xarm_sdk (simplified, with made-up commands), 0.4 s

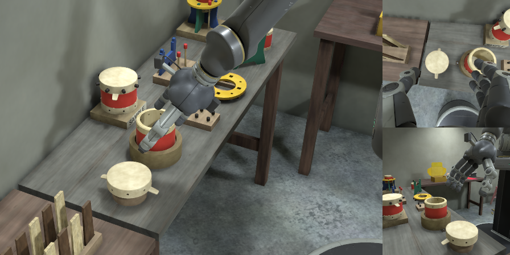R 619 172 184, 53 4 -84, -1 -100 -5, 125, tips 0 -76 176, 30 73 178, 0 73 178, -30 73 178. Camera 208 1260 1021, 24 -78 -58, -95 -32 3
arm.set_servo_cartesian([619.2, 171.8, 184.3, -176.6, -32.2, -2.5])
arm.set_gripper_position(699)
arm.move_thumb(0.0, -75.7, 175.8)
arm.move_index(30.3, 72.8, 178.5)
arm.move_middle(0.0, 72.8, 178.5)
arm.move_ring(-30.3, 72.8, 178.5)

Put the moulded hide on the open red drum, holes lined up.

arm.set_servo_cartesian([659.7, 213.9, 119.8, -177.6, -24.1, -2.4])
arm.set_gripper_position(701)
arm.move_thumb(0.0, -75.2, 176.5)
arm.move_index(30.3, 72.5, 178.4)
arm.move_middle(0.0, 72.5, 178.4)
arm.move_ring(-30.3, 72.5, 178.4)
